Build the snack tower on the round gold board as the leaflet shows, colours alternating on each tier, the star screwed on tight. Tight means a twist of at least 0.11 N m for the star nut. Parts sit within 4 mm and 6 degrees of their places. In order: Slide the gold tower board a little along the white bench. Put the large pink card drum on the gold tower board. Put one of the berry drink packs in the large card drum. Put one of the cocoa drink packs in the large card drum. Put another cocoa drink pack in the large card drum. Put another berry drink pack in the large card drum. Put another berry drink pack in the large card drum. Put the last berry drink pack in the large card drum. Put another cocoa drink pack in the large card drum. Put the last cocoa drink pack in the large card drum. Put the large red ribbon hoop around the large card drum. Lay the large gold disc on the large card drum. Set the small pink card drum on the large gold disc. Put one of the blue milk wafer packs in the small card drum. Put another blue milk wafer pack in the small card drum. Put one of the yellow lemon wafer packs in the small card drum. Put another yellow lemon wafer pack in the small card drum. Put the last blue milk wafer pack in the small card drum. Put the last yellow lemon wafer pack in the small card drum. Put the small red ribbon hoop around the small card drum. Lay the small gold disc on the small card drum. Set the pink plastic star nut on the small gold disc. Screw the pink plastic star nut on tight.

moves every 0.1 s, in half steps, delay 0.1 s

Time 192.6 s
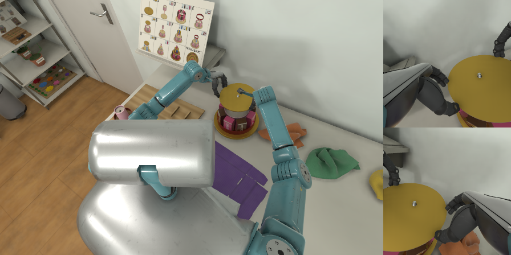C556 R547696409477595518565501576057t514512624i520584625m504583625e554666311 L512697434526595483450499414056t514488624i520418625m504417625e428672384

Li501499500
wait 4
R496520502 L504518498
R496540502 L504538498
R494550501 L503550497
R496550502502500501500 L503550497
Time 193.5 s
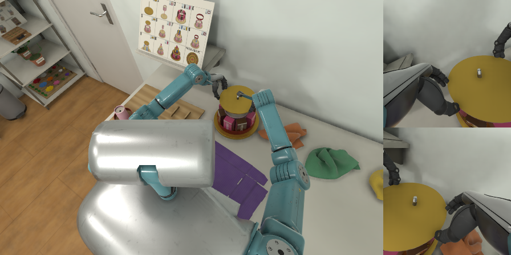C556 R547702409477596518565501576057t514512624i520584625m504583625e553668310 L512702434526595483450499414056t514488624i520418625m504417625e427674383

R496552502 L503550497
R497550500 L504550498500500500500
R497544500 L504546498
R496538502 L503540497
R496528502 L503526497
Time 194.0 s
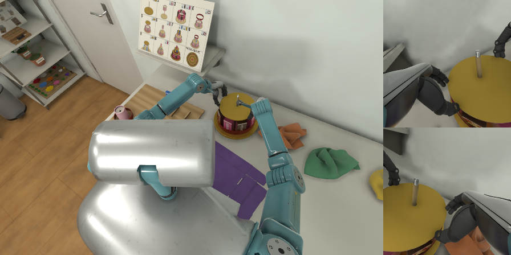C556 R547715409476595519565501576057t514512624i520584625m504583625e550672309 L512715434526595483450498413056t514488624i520418625m504417625e428678380

R494516501 L503516497
R496506502
hold
R496500502
hold
R497500500 L501500498
R505500494t501499500i501500500m500501500 L493500505t501503501i501497501m500498500
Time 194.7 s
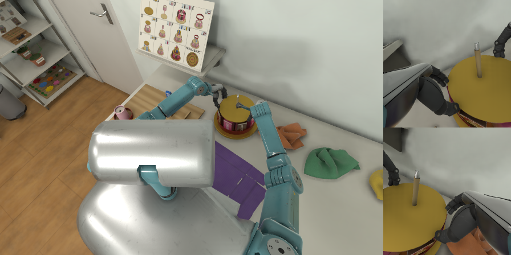C556 R547718409476595519565501576057t514511624i520584625m504583625e549673308 L512718434526595483450499413056t514488624i520418625m504417625e428679379

R513496487t501497500i501501500m500502500e521502487 L484494510t501507501i501493501m500494500
R517478486t501496500i501502500m500503500 L480476512t501509500i500491500m500491500
R520456483499498502500 L476458506499500502500t500507500
R529440465500492503500 L449462489501494506500
R539436444502488504500 L422478466505490509500t500502500
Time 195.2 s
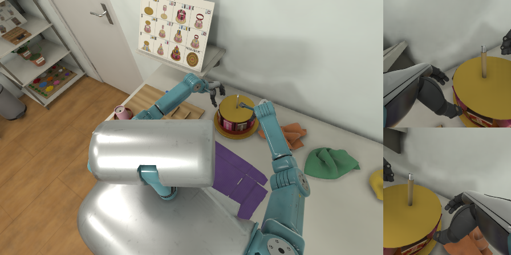C556 R550713407476595518564502577062t515508624i521585625m504585625e554673306 L508713436526595483450498414073t515497624i521409625m504409625e425678380

R546438426503484505500 L405492452505486512500e402510484
R549438421503480505500 L399498450505486512500
R552442418503480505500 L396502453504488511500
R552442418503480505500 L395502457504488511500
R551442420503480505500 L392502468504488511500
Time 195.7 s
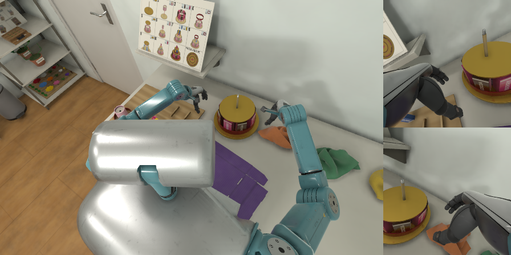C556 R562697388470594518553501585063t515508624i521585625m504586625e571674289 L483710425518598491460499408076t515499624i521408625m504408625e400679376

R551442420502480507500 L389502478504488511500
R551440420502480507500e548470433 L388504491501486514500
R551442420502480507500 L389504502502484517500
R547446427502482504500 L390502513502480520500
R538456438502486504500 L390502523501478521500
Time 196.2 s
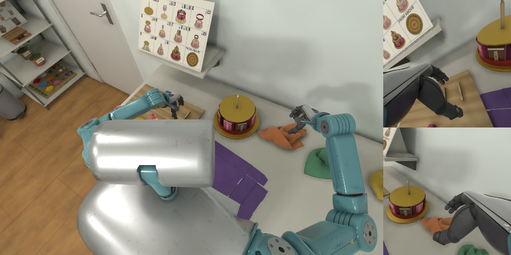C556 R575681367462591515537500593063t515508624i521585625m504586625e584668271 L454711420508600496472498404076t515499624i521408625m504408625e376670368

R527468458502490504500 L390502529501480521500e453430495
R516482474500492503500 L392502530500484518500
R506492489499496502500 L392502530502484517500
L392502533503484515500
L399502531501484514500e495360522
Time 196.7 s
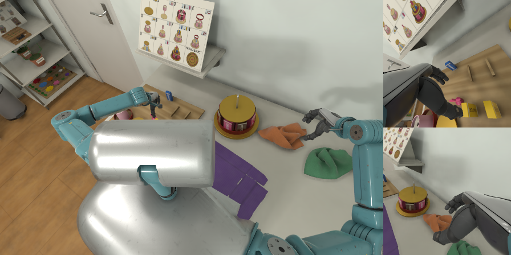C556 R581673357459590512528500596063t515508624i521585625m504586625e587665264 L424712427492600497490496401076t515499624i521408625m504408625e364650366

L403502529500486516500e515362526
L399500531502484517500e518398515
L394500531503484515500
R500498500 L391500532503484515500
L394500531500484516500
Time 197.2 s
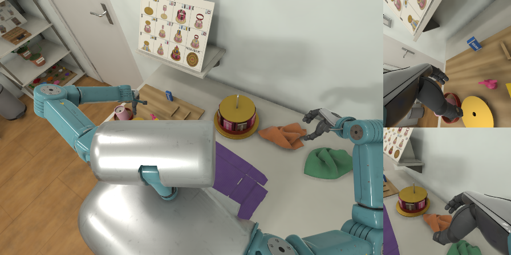C556 R581674357459590512528500596063t515508624i521585625m504586625e588665264 L396712435479598496505497400076t515499624i521408625m504408625e365621370

L400506529500484516500
L410510527501486514500
L439520517502492510500
L471530507
L492526501
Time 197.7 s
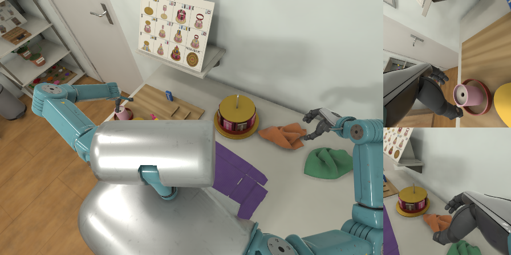C556 R581673357459590512528500596063t515508624i521585625m504586625e588665264 L372714442468595494517499401076t515499624i521408625m504408625e365623370

hold
hold
hold
hold
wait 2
L500516503499500502500
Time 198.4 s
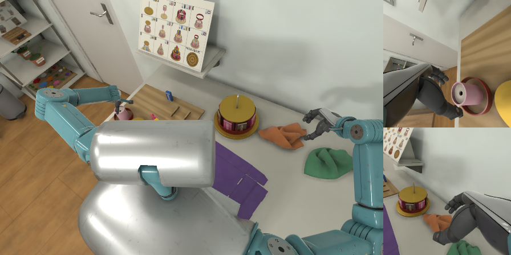C556 R581673357459590512528500596063t515508624i521585625m504586625e588665264 L370718442467594494517500401076t515499624i521408625m504408625e364626370

L499530504499498502500
L496536502e487568484
L497532500e490562484
L500528500
L498528499
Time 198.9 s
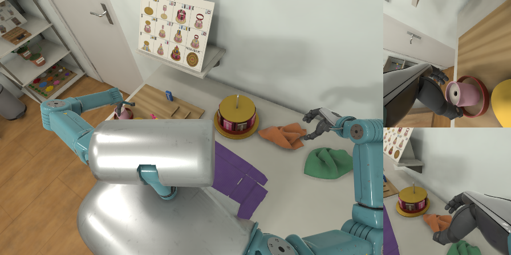C556 R581673357459590512528500596063t515508624i521585625m504586625e587665264 L370724443467594493518499402076t515499624i521408625m504408625e362639367

L500514503
L500506500
hold
hold
hold
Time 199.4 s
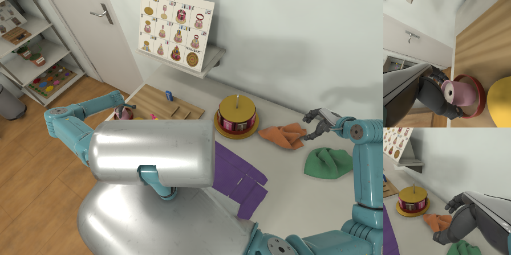C556 R581673357459590512528500596063t515508624i521585625m504586625e588665264 L370728443467594493518499402076t515499624i521408625m504408625e362645365

hold
hold
L499500502
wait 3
Lt500495500i500505500m500505500
hold
Li500505500m500505500
Lt500496500i500505500m500505500
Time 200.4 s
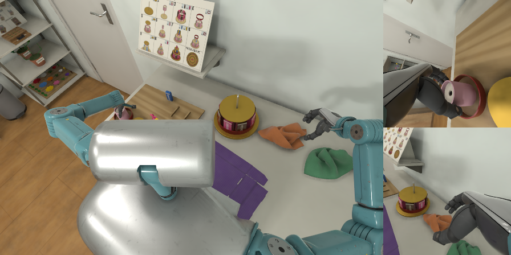C556 R581673357459590512528500596063t515508624i521585625m504586625e588665264 L370728443467594493518499402069t515495624i521412625m504411625e362645365

Lt500496500i500505500m500505500
Lt500496500i500505500m500505500
Lt500496500i500505500m500505500
Lt500496500i500505500m500505500
Lt500501500i501500500m500505500
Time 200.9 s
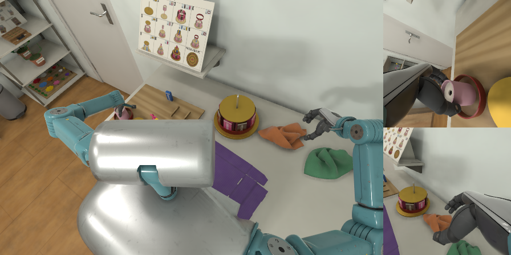C556 R581673357459590512528500596063t515508624i521585625m504586625e588665264 L370728443467594493518499402057t515491624i521418625m504419625e362645365

Lt500498500i500501500m500501500
Lt500492500i500504500
Lt501486499i500508499m500502499
L503486500t501485499i500508499m500504499
L508460499i500510499m500506499
L534448494500506500500
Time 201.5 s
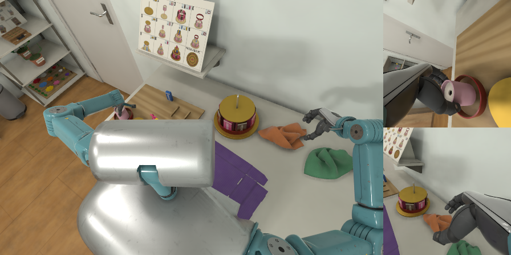C556 R581673357459590512528500596063t515508624i521585625m504586625e588665264 L370726443467594493518499402054t515489625i522420625m504420625e362644366

L570454488500518500500
L595462485500524500500i499509499
L605464486500526500500
L606466484500526500500
L606466484500524500500
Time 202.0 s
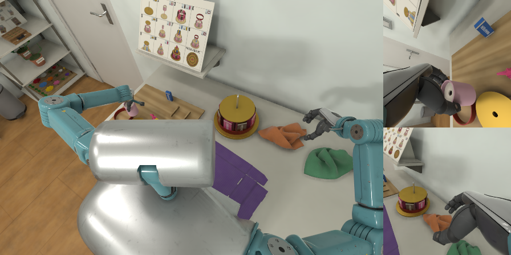C556 R581673357459590512528500596063t515508624i521585625m504586625e588665264 L392714440466594500500500400054t515489625i521420625m504421625e363634368

L609464484500524500500
L609464484499526502500
L609464484497526500500
L609464484498526499500
L608464483501526498500
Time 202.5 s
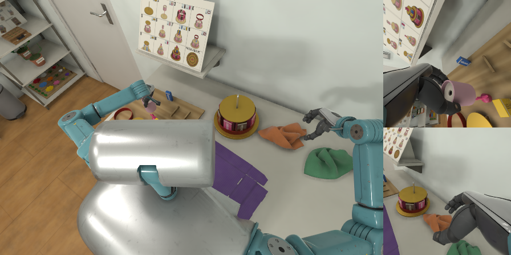C556 R581673357459590512528500596063t515508624i521585625m504586625e588665264 L421704436466594507477499403054t515489625i521420625m504421625e368656369

L608464483500526500500
L606466484500526500500t500486498
L608466486500526500500
L606464484500524500500
L608464483500524500500
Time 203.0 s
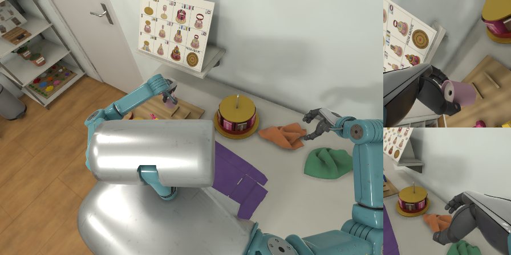C556 R581673357459590512528500596063t515508624i521585625m504586625e588665264 L450695433469594515455500411054t515489624i521420625m504421625e386668377

L608464483500526497500
L608464486500526497500
L606464484500526500500
L606464484500526500500
L606464484500526500500
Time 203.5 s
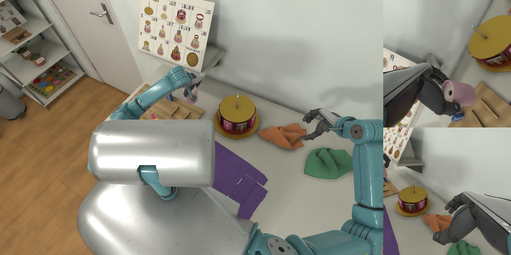C556 R581673357459590512528500596063t515508624i521585625m504586625e588665264 L479685429473594522435499424054t515489624i521420625m504421625e409670385

L606464484501524498500
L606464484501524498500
L606464484500526500500e583466506
L608464483498526499500e581462502
L608464483500526497500
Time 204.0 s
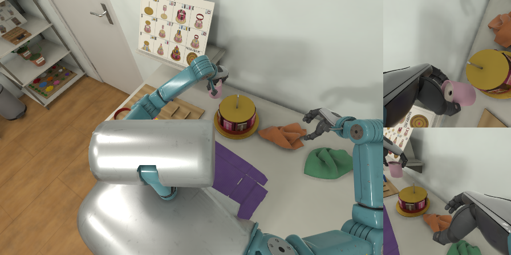C556 R581673357459590512528500596063t515508624i521585625m504586625e588665264 L507675425479594528419499441054t515489624i521420625m504421625e433664388

L601474485501524498500
L587490489501522498500
L562510491501516498500
L529530496
L506530499
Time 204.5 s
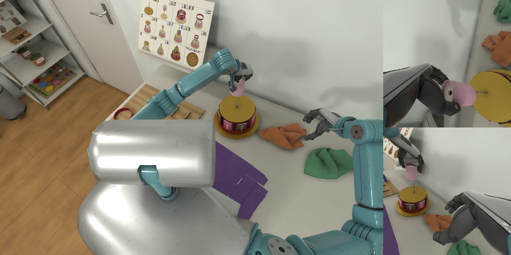C556 R581673357459590512528500596063t515508624i521585625m504586625e588665264 L530673422484594531410499457054t515489624i521420625m504421625e451656385

L499518502
hold
hold
hold
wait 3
L500512500498500499500
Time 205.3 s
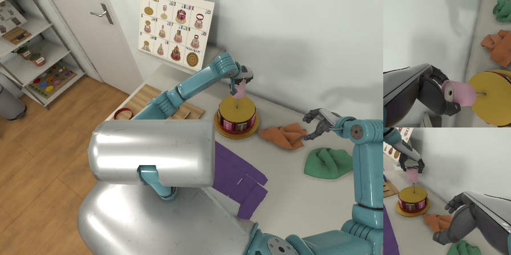C556 R581673357459590512528500596063t515508624i521585625m504586625e588665264 L530676422485594531410500457054t515489624i521420625m504421625e450659385

L501524498497500497500
L500528500
L500524500
L500522500
L500522500
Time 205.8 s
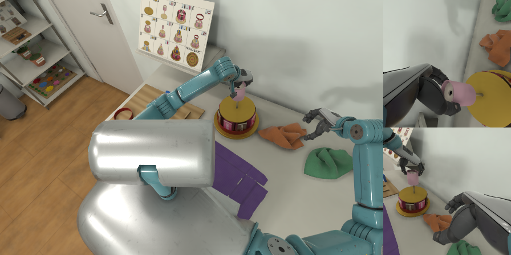C556 R581673357459590512528500596063t515508624i521585625m504586625e588665264 L530681422486594530410500457054t515489624i521420625m504421625e449661384

L500524500
L500526500
L500536500
L500544500
L500542500
